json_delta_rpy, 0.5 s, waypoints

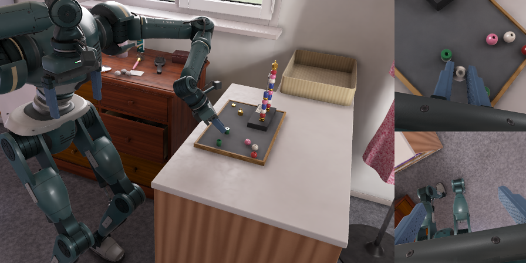R 362 -205 302, 0 0 -100, 0 -100 0, 110. L 481 286 55, 45 46 -77, 72 -70 1, 20. Base. Camera 991 -664 685, -46 72 -52, 82 56 5

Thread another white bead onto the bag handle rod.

{"right": {"position": {"x": 0.3, "y": 0.0, "z": -0.3}}, "left": {"position": {"x": 21.1, "y": 50.8, "z": 90.1}, "grip": 0.00}, "base": {"forward": 0.0, "left": 0.1, "turn_left": 0.0}}
